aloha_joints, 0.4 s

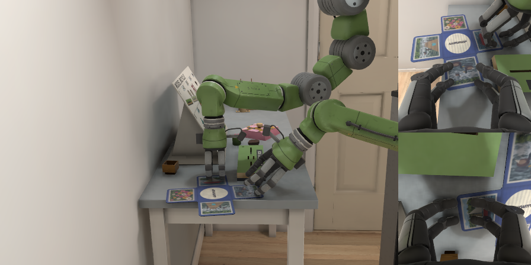R joints 3 -13 55 59 143 123 67, 497 -195 -1, 4 9 -100, 37 92 10, 21, tips 18 -19 130, 18 18 131, -18 18 131, -18 -18 130. L joints -40 -16 6 115 151 71 -97, 440 -58 28, 63 -34 -70, -48 -88 0, 42, tips 18 29 147, 18 -29 147, -18 -29 147, -18 28 147. Torso joints 706. Base. Camera 880 860 457, -29 -92 -27, -95 32 -5
[-0.699, -0.281, 0.105, 2.015, 2.631, 1.246, -1.691, 0.33, 0.018, 0.029, 0.147, 0.018, -0.029, 0.147, -0.018, -0.029, 0.147, -0.018, 0.028, 0.147, 0.048, -0.230, 0.958, 1.035, 2.492, 2.145, 1.174, 0.16, 0.018, -0.019, 0.130, 0.018, 0.018, 0.131, -0.018, 0.018, 0.131, -0.018, -0.018, 0.130, 0.706, 0.000, 0.000, 0.000]

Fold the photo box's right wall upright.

[-0.699, -0.280, 0.105, 2.014, 2.632, 1.246, -1.691, 0.33, 0.018, 0.029, 0.147, 0.018, -0.029, 0.147, -0.018, -0.029, 0.147, -0.018, 0.029, 0.147, 0.049, -0.191, 0.954, 0.994, 2.494, 2.147, 1.102, 0.16, 0.018, -0.018, 0.131, 0.018, 0.018, 0.131, -0.018, 0.018, 0.131, -0.018, -0.018, 0.131, 0.705, 0.000, 0.000, 0.000]
